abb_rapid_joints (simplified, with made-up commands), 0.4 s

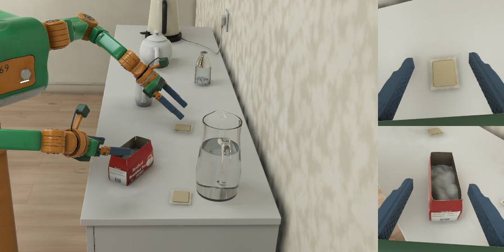R joints 64 17 -78 69 -55 49 -73, 381 123 111, -12 89 -44, 99 13 -2, 80. L joints 102 125 -126 119 26 -37 -118, 293 494 70, 61 43 -67, 57 -82 -1, 80. Torso joints 833. Camera 1327 -704 797, -57 69 -44, 75 66 4
T_ROB_R: MoveAbsJ [63.7,16.8,-77.9,69.3,-54.8,49.2,-72.6], v10, fine, tool0;
T_ROB_R: g_MoveTo 80.0;
T_ROB_L: MoveAbsJ [102.1,125.2,-125.9,119.3,25.7,-37.5,-117.9], v10, fine, tool0;
T_ROB_L: g_MoveTo 80.0;
Set_torso [833.0];

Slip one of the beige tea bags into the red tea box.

T_ROB_L: MoveAbsJ [102.1,125.0,-125.6,119.0,25.7,-38.6,-117.1], v20, fine, tool0;
